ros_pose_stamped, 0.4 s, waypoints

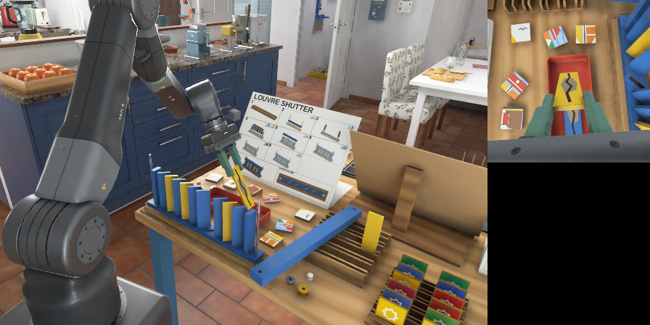R 577 -68 948, -10 -49 -87, -98 19 0, 35. Base. Camera -245 -451 1429, 82 35 -45, 41 -91 3
pose: {position: {x: 0.5766, y: -0.0677, z: 0.9480}, orientation: {x: 0.613, y: -0.747, z: 0.162, w: 0.199}}
gripper: {position: 0.0354}
base: {forward: 0.0000, left: 0.0000, turn_left: 0.000}

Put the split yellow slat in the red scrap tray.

pose: {position: {x: 0.5789, y: -0.0543, z: 0.9095}, orientation: {x: 0.614, y: -0.754, z: 0.148, w: 0.183}}
gripper: {position: 0.0330}
